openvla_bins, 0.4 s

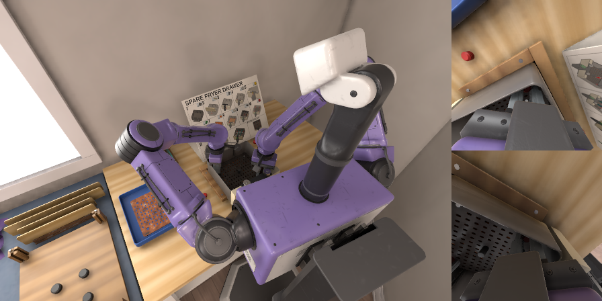R 156 102 953, 0 69 73, 95 22 -21, 17. L -37 81 974, 0 69 73, 12 -72 68, 17. Base. Camera 796, -1 -69 -72

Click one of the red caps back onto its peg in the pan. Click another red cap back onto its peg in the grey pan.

128 126 126 128 128 128 0 128 126 126 128 128 128 0 128 128 128
